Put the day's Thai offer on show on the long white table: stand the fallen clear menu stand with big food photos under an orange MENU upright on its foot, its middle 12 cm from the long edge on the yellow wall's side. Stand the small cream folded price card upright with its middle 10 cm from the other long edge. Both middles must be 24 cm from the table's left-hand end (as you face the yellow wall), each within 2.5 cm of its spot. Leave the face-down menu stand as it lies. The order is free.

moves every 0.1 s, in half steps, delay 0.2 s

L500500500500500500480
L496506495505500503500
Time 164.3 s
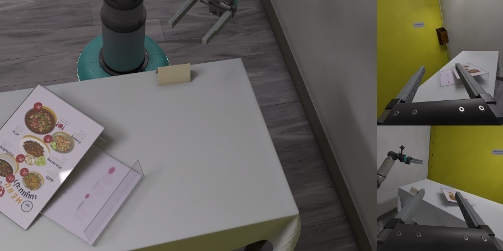C559 R404729506568507427427494431080e387763599 L519721447444507417418512556080e545770538

L486516488513502506500
L477524480519502511500
L474530475527502514500
L471534471530504516500
L468536469532504517500
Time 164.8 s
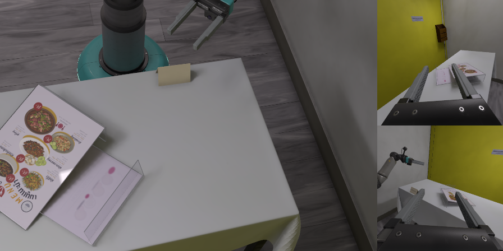C559 R404729506568507427427494431080e387763600 L515725444443512419418501558060e546770536

L467536467534504518500
L467538467534504518500
L467538467534504518500
L465538469534504518500
L465536469535504516500
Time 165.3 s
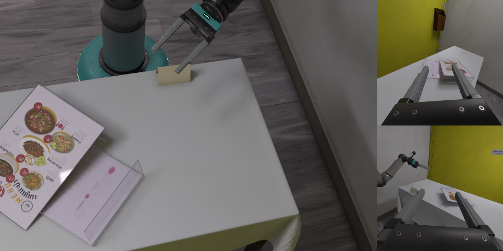C559 R404729506568507427427494431080e387763600 L507735435437526427423471556060e547767527

L465536469535504516500
L465536469534504518500
L465536469532504517500
L465536469532504517500
L466536472534504518500
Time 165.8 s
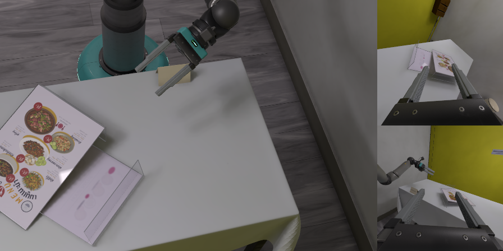C559 R404729506568507427427494432080e387763600 L497745426429536440432442545060e545764517

L465536474534504518500
L465536474534504518500
L465536474532502517500
L465536474532504517500
L465538476532504517500e463490462
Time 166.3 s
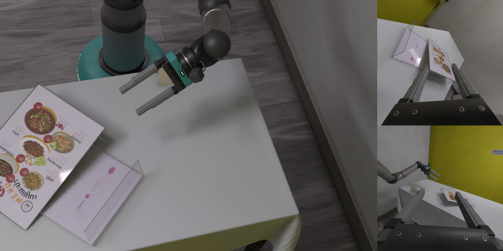C559 R404729506568507427427494432080e387763600 L488755419420540455445420526060e540761507

L467536477532504517500
L467534480529502515500
L471530482524502511500
L471532485516502508500
L472532484
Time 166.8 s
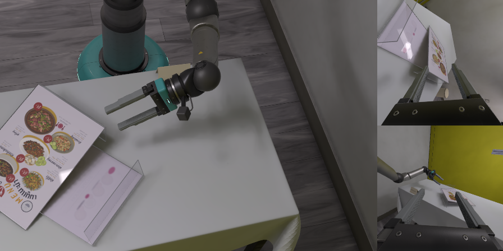C559 R404729506568507427427494432080e387763600 L479764413413538469459409503060e532758498

L480524486
L492512494
hold
hold
L498502499
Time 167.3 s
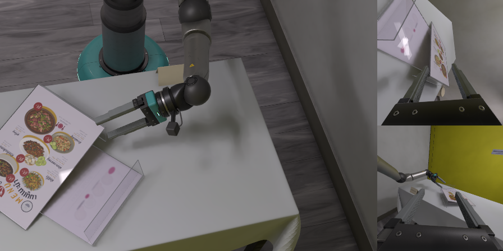C559 R404729506568507427427494431080e387763600 L474770410412537472462408499060e527756494

L487516494
L473532486
L457538481
L449536479
L444532479
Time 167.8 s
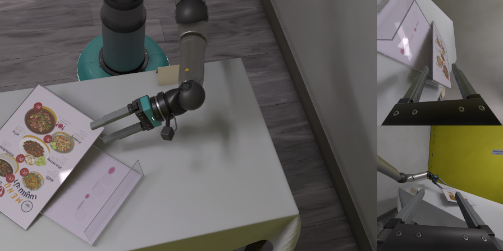C559 R404729506568507427427494431080e387763599 L470775408412537472462408499060e524756493

L446526480
L452520485
L464512490499498497470
L475492498
L483472508500500500500
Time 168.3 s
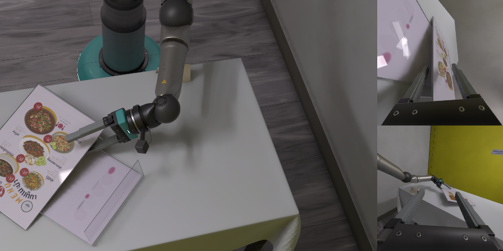C559 R404729506568507427427494431080e387763600 L456782403412537472462408499060e514752488

L485464514
L487460515e498516513
L485458514
L487462513
L492478509
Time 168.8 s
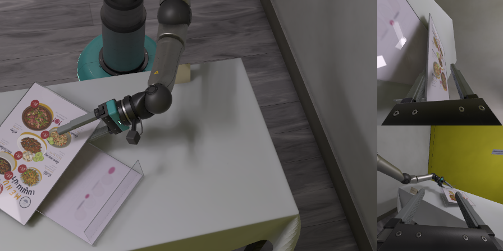C559 R404729506568507427427494431080e387763599 L452774406412538471461408499049e513755490

L498492503
hold
L500498500500500500470
L500500500
hold
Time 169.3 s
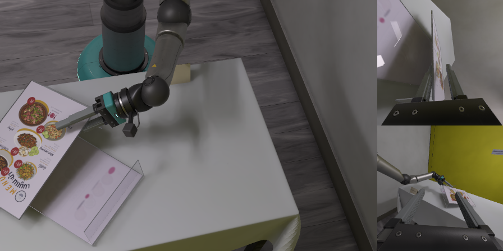C559 R404729506568507427427494431080e387763599 L450770407412537471461408499030e513756491

hold
hold
hold
L500498500
L500482500
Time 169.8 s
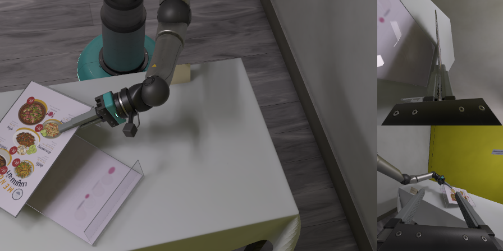C559 R404729506568507427427494431080e387763599 L450770407412537471462408498004e513756491

L500464500
L501448498
L500444500
L500462500498500506500
hold
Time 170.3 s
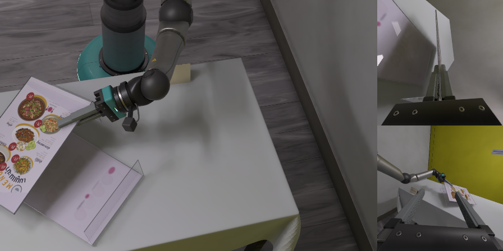C559 R404729506568507427427494431080e387763599 L450763407413539471460408498004e514754489

hold
hold
L515486506499492504500
L536474510499486504500
L555464516500480507500
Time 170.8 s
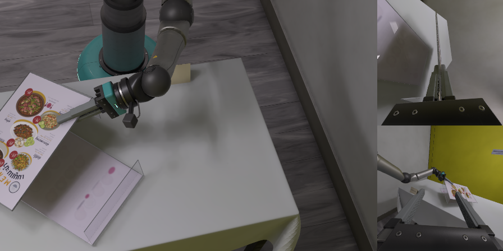C559 R404729506568507427427494431080e387763599 L450760407412538471461408498004e514753489

L565464518500474507500e537534542
L579464523499470509500e540536551
L588464526499468509500e542534555
L596470529500466510500e541532557
L597476528500464510500e534530560
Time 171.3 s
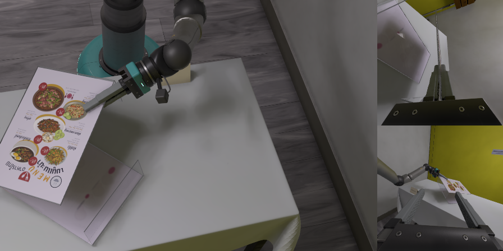C559 R404729506568507427427494431080e387763599 L468751412420534450467406490004e524762499

L599484529499466509500e528528562
L602490528499466509500e519526564
L602498528499466509500e511526566
L601506530499464509500e503526567
L601516530499464509500e496526570
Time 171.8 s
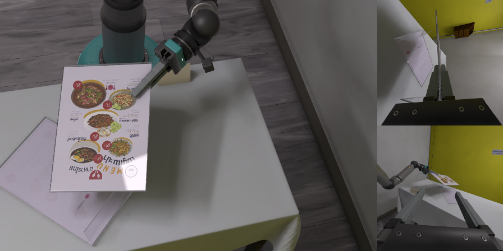C559 R404729506568507427427494431080e387763599 L494747420438530427478405480004e533769515

L599526529499464509500e489524570
L595538528500464507500e479522570
L590548528500466507500e470518569
L581556524499466509500
L570564521498468506500
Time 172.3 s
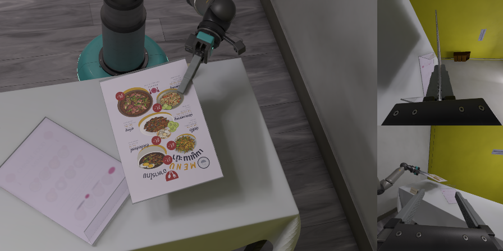C559 R404729506568507427427494431080e387763599 L521753428464527411491404474004e532776533

L551566518499480504500
L537562513
L528552509499498502500
L519546508
L509534504
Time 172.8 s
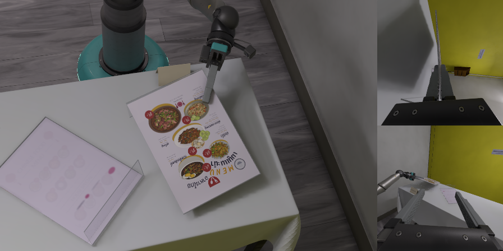C559 R404729506568507427427494431080e387763600 L536770432480526406500404473004e524778547

L508528503498500499540
L504516501498500499540
L502510501498500499540
L503508499500500500540
L507510500500502500537
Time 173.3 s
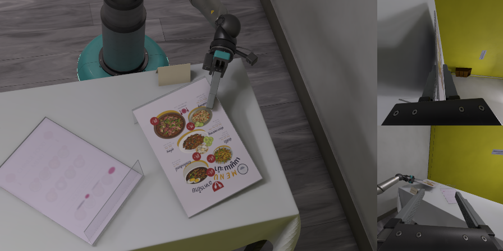C559 R404729506568507427427494431080e387763600 L539778433481526405500403474018e525778551

L509510501
L509510501
L504508501
L503504499
hold
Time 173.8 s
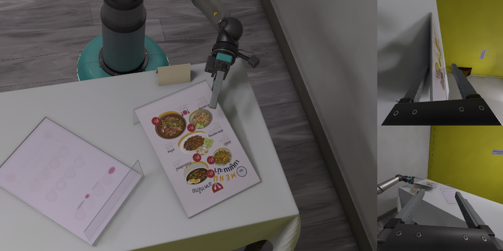C559 R404729506568507427427494431080e387763600 L540780433480525405499403474060e526778551

hold
L496504495502512504500
L493506488502522508500
L494506484500530507500
L492504483500534507500
L491504484500536510500
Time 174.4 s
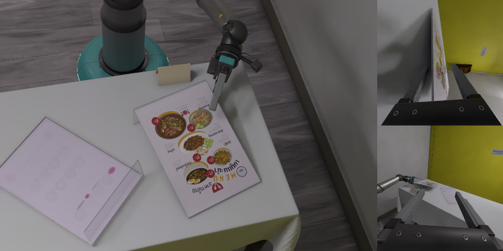C559 R404729506568507427427494431080e387763600 L540781432472525407500404473060e531777549

L491504484500534510500
L492502487500534510500
L492502490500536510500
L494502491500536510500
L496502492500534507500
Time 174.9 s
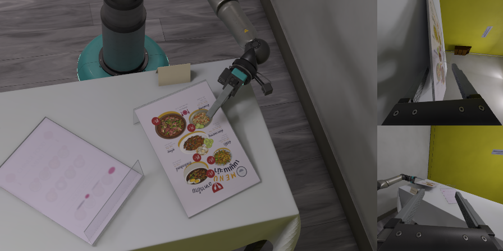C559 R404729506568507427427494431080e387763600 L538782428443522421500404474060e543771536

L495502494500532507500
L496502495500530507500
L498502496501526506500
L498500499502520504470
L492490502502510504500
